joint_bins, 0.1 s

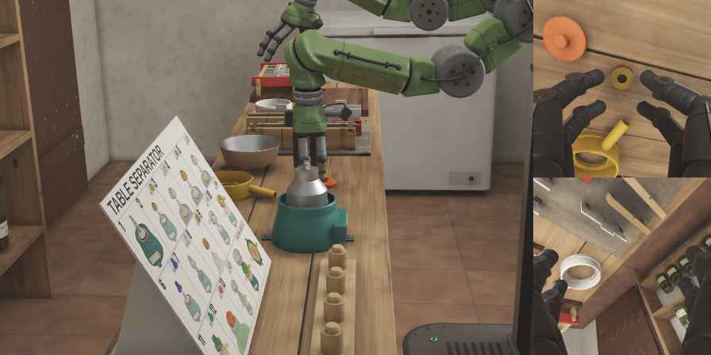R joints 10 -26 89 54 139 121 89, 541 -279 204, 34 -6 -94, 73 65 22, 126, tips 18 -71 146, 18 71 147, -18 71 147, -18 -71 147. L joints 8 -19 58 67 130 134 44, 459 253 55, 0 0 -100, -20 98 0, 35, tips 19 25 146, 18 -26 147, -18 -25 147, -18 25 146. Torso joints 739. Base. Camera 382 1898 594, 10 -94 -32, -100 -9 -3

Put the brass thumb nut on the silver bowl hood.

128 128 128 128 128 128 128 255 128 128 128 128 128 128 128 128 128 128 128 128 129 130 120 129 135 118 132 70 128 128 128 128 128 128 128 128 128 128 128 128 128 128 128 128
